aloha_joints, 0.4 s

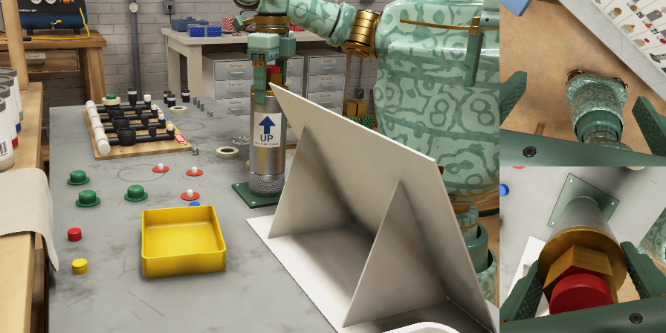R joints 129 45 -104 102 -107 111 -83, 507 -220 220, 0 1 -100, -98 -20 0, 76. L joints 133 39 -97 88 160 -129 97, 526 220 305, 0 0 -100, 0 -100 0, 110. Torso joints 232. Base. Camera 1263 372 430, -71 -61 -36, -65 76 1
[2.324, 0.680, -1.695, 1.530, 2.790, -2.258, 1.684, 1.00, 2.259, 0.781, -1.814, 1.774, -1.861, 1.942, -1.449, 0.69, 0.232, 0.000, 0.000, 0.000]

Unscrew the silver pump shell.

[2.324, 0.678, -1.695, 1.529, 2.790, -2.258, 1.685, 1.00, 2.303, 0.779, -1.869, 1.782, -1.822, 1.895, -2.301, 0.59, 0.231, 0.000, 0.000, 0.000]
